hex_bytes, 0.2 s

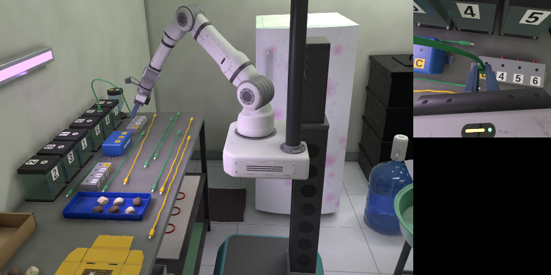R -392 621 1707, -50 86 -5, -9 0 100, 11. Base. Camera 1518, -2 41 91, 100 5 0

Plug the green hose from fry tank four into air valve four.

81894C813870998753FF0800800800
